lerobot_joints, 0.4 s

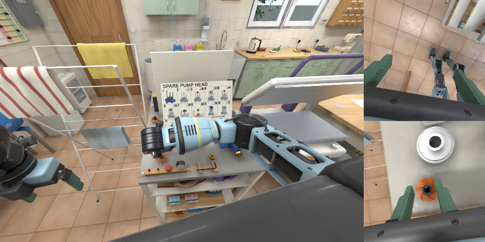R joints 81 13 -90 100 -136 91 93, 468 -5 77, 47 -5 -88, -11 -99 0, 38. L joints 88 69 -75 132 -89 96 -117, 321 296 180, 0 0 -100, 0 -100 0, 110. Torso joints 512. Base. Head -14 41. Camera 101 -21 565, 73 -19 -66, -25 -97 0
{"right_j1.pos": 81.3, "right_j2.pos": 13.3, "right_j3.pos": -89.8, "right_j4.pos": 99.9, "right_j5.pos": -135.6, "right_j6.pos": 90.8, "right_j7.pos": 92.7, "right_grip.pos": 35, "left_j1.pos": 88.4, "left_j2.pos": 69.2, "left_j3.pos": -75.3, "left_j4.pos": 132.3, "left_j5.pos": -89.4, "left_j6.pos": 96.1, "left_j7.pos": -117.4, "left_grip.pos": 100, "t1.pos": 511.9, "forward.pos": 0.0, "left.pos": 0.0, "turn_left.pos": 0.0, "pan.pos": -14.2, "tilt.pos": 41.2}

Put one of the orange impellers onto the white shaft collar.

{"right_j1.pos": 78.3, "right_j2.pos": 14.0, "right_j3.pos": -92.0, "right_j4.pos": 98.4, "right_j5.pos": -138.7, "right_j6.pos": 86.0, "right_j7.pos": 91.0, "right_grip.pos": 35, "left_j1.pos": 88.4, "left_j2.pos": 69.3, "left_j3.pos": -75.3, "left_j4.pos": 132.3, "left_j5.pos": -89.4, "left_j6.pos": 96.1, "left_j7.pos": -117.4, "left_grip.pos": 100, "t1.pos": 511.9, "forward.pos": 0.0, "left.pos": -0.2, "turn_left.pos": 0.0, "pan.pos": -14.2, "tilt.pos": 41.2}
